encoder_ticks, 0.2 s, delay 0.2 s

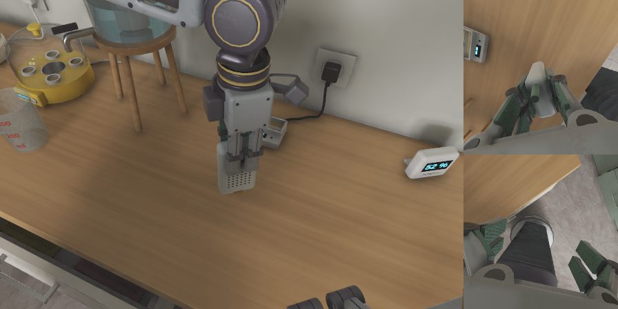R joints 119 25 -88 103 -61 98 -100, 430 9 259, 0 0 -100, 0 -100 0, 112. L joints -12 122 20 118 120 -80 34, 456 346 163, 0 0 -100, -1 -100 0, 27. Torso joints 268. Camera 347 38 540, 20 62 -76, 96 -28 1
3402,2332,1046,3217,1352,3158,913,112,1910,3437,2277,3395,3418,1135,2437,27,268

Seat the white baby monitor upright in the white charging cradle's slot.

3402,2332,1046,3217,1352,3158,913,112,1870,3427,2291,3304,3404,1106,2266,16,268
